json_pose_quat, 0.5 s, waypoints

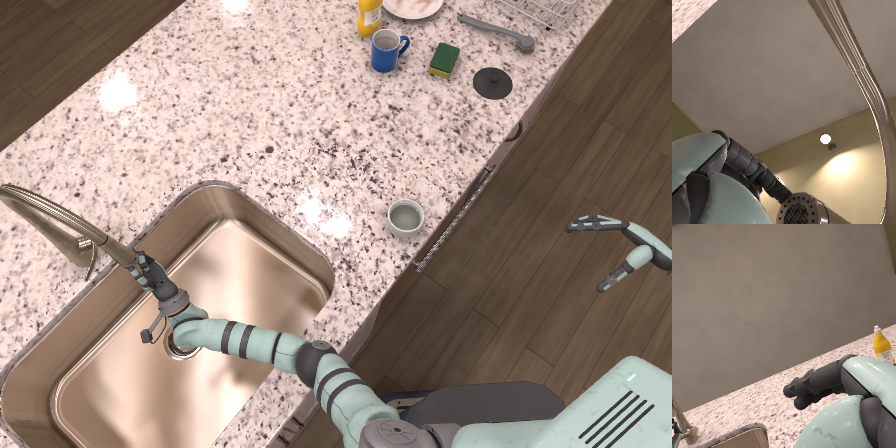R 305 -77 454, -20 90 -38, 97 25 8, 81, tips 13 -10 103, 18 89 104, 3 90 105. L 422 700 238, 12 25 96, -93 -31 19, 18, tips 13 -17 104, 12 -59 105, 6 -37 55. Camera 61 325 1190, 40 -3 -92, -6 -100 0
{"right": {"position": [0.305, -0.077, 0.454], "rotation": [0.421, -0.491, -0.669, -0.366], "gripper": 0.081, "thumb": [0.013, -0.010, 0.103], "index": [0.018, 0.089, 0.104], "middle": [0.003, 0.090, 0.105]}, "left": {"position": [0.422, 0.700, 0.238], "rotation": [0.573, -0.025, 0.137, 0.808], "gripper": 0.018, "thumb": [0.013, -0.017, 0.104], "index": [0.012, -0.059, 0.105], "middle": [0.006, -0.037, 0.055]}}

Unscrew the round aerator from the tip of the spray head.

{"left": {"position": [0.421, 0.700, 0.235], "rotation": [0.778, -0.058, 0.125, 0.613], "gripper": 0.004, "thumb": [0.014, -0.037, 0.099], "index": [0.016, -0.039, 0.099], "middle": [0.006, -0.037, 0.053]}}
